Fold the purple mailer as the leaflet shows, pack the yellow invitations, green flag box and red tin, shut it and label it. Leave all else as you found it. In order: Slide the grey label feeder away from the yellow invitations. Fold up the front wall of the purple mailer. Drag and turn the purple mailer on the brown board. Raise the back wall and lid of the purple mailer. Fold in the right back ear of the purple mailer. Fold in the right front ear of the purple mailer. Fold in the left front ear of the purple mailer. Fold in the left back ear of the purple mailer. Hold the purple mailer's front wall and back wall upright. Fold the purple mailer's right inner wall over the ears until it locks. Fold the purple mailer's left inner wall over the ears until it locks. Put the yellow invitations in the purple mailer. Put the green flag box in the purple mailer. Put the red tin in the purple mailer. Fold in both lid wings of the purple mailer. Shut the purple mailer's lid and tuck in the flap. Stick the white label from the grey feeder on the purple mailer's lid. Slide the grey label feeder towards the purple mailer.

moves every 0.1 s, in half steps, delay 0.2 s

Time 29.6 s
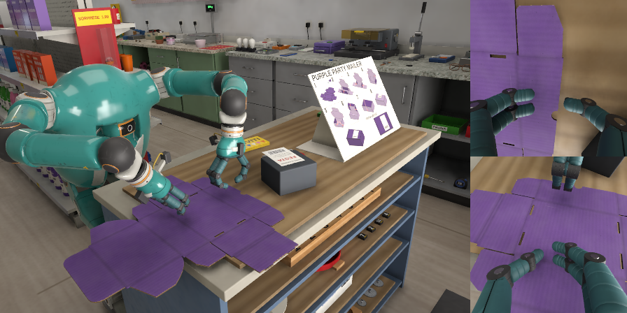C523 R457611440535581546584493447013t500484645i512514646m488514646e367566443 L488615472490599490573514567040t500529629i512472630m488472630e488562552

L500504500
hold
L500500500
hold
L500504500
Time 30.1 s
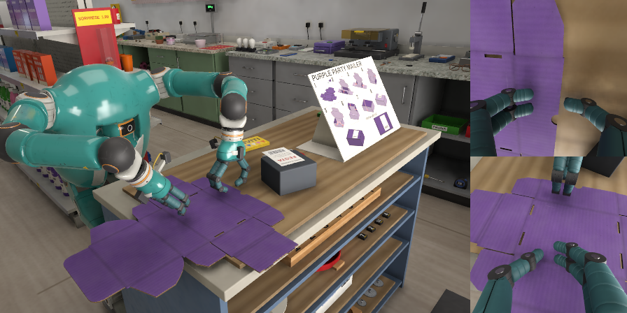C523 R457611440535582546584493447015t500483645i512516647m488516647e367566443 L488618472490599490573514567041t500530629i512472631m488471630e488563552

L500508500
L500512500
L500512500
L500500500
Lt500501501
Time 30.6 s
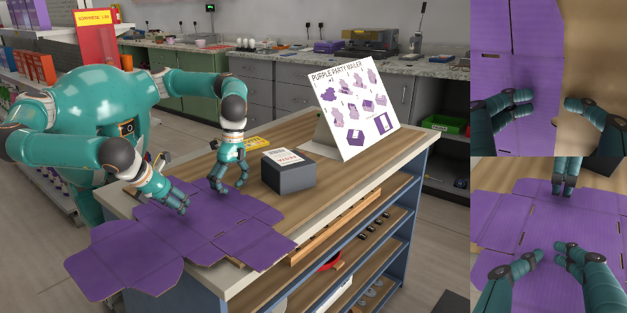C523 R457611440535582546584493447015t500483645i512516647m488516647e367566443 L488619472490599490573514567041t500529629i512472631m488471630e488564552

Lt500501501
hold
Lt500500501
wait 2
R500506500
